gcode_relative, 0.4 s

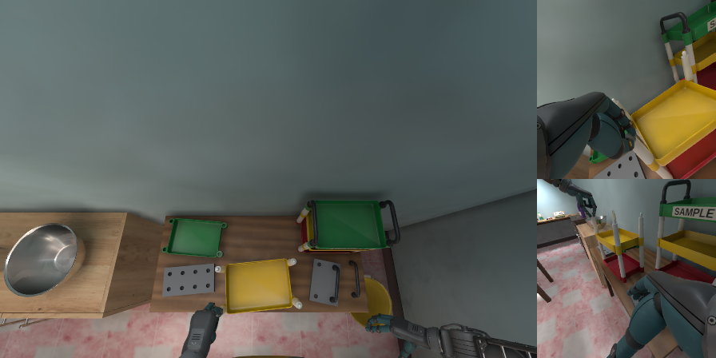R -22 -381 215, -50 36 -78, 69 71 -11, 96, tips 15 -12 123, 21 106 124, 4 106 125, -13 107 122. L 70 155 316, 8 -7 -99, -100 0 -8, 0, tips 15 -40 123, 25 -57 126, 6 -52 124, -11 -43 56. Base. Head 0 69. Camera 216 0 1078, 36 0 -93, 0 -100 0

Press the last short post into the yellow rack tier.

T2 G91 G1 X0.2 Y-0.1 Z-7.6
